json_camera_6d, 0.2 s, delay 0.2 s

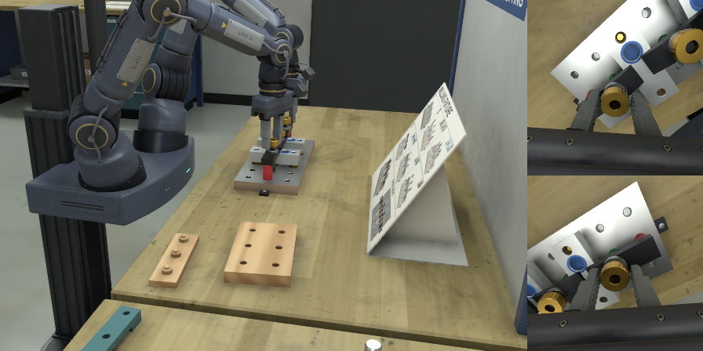R 20 -85 1412, -2 93 38, -58 30 -75, 38. L 60 -157 1589, -2 93 38, -83 20 -53, 38. Base. Camera 559, 1 -93 -38
{"right": {"position": [0.020, -0.085, 1.412], "rotation": [0.811, 0.234, -0.536, -0.585, 0.299, -0.754], "gripper": 0.038}, "left": {"position": [0.060, -0.157, 1.589], "rotation": [0.563, 0.323, -0.761, -0.827, 0.200, -0.526], "gripper": 0.038}, "base": [0.000, 0.000, 0.000]}

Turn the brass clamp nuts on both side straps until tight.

{"right": {"position": [0.020, -0.085, 1.411], "rotation": [0.958, -0.092, 0.272, 0.287, 0.367, -0.885], "gripper": 0.038}, "left": {"position": [0.060, -0.158, 1.590], "rotation": [0.998, 0.036, -0.051, -0.061, 0.377, -0.924], "gripper": 0.038}, "base": [0.000, 0.000, 0.000]}
